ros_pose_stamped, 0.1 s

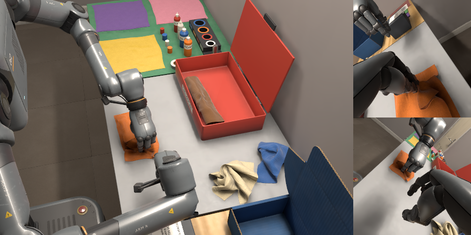R 441 -251 93, 2 9 -100, 12 99 9, 20, tips 17 21 124, 26 71 125, 6 44 75, -13 41 66. L 416 -62 22, 0 1 -100, -16 99 1, 0, tips 13 -41 125, 24 -51 125, 6 -45 64, -14 -43 56. Base. Camera 300 -844 971, 20 67 -72, 96 -28 1
right_pose: {position: {x: 0.4410, y: -0.2509, z: 0.0934}, orientation: {x: 0.062, y: 0.997, z: 0.045, w: 0.007}}
right_gripper: {position: 0.0196}
right_thumb: {thumb_x: 0.0168, thumb_y: 0.0214, thumb_z: 0.1236}
right_index: {index_x: 0.0257, index_y: 0.0710, index_z: 0.1254}
right_middle: {middle_x: 0.0056, middle_y: 0.0441, middle_z: 0.0748}
right_ring: {ring_x: -0.0131, ring_y: 0.0406, ring_z: 0.0665}
left_pose: {position: {x: 0.4155, y: -0.0624, z: 0.0220}, orientation: {x: -0.082, y: 0.997, z: 0.003, w: 0.000}}
left_gripper: {position: 0.0000}
left_thumb: {thumb_x: 0.0134, thumb_y: -0.0409, thumb_z: 0.1247}
left_index: {index_x: 0.0239, index_y: -0.0515, index_z: 0.1251}
left_middle: {middle_x: 0.0056, middle_y: -0.0452, middle_z: 0.0637}
left_ring: {ring_x: -0.0136, ring_y: -0.0427, ring_z: 0.0561}
base: {forward: 0.0000, left: 0.0000, turn_left: 0.000}

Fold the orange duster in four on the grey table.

right_pose: {position: {x: 0.4411, y: -0.2508, z: 0.0934}, orientation: {x: 0.062, y: 0.997, z: 0.045, w: 0.007}}
right_gripper: {position: 0.0198}
right_thumb: {thumb_x: 0.0168, thumb_y: 0.0215, thumb_z: 0.1236}
right_index: {index_x: 0.0258, index_y: 0.0708, index_z: 0.1254}
right_middle: {middle_x: 0.0056, middle_y: 0.0435, middle_z: 0.0741}
right_ring: {ring_x: -0.0133, ring_y: 0.0409, ring_z: 0.0671}
left_pose: {position: {x: 0.4160, y: -0.0647, z: 0.0219}, orientation: {x: -0.082, y: 0.997, z: 0.003, w: 0.000}}
left_thumb: {thumb_x: 0.0169, thumb_y: -0.0394, thumb_z: 0.1237}
left_index: {index_x: 0.0244, index_y: -0.0550, index_z: 0.1246}
left_middle: {middle_x: 0.0056, middle_y: -0.0447, middle_z: 0.0677}
left_ring: {ring_x: -0.0136, ring_y: -0.0417, ring_z: 0.0601}
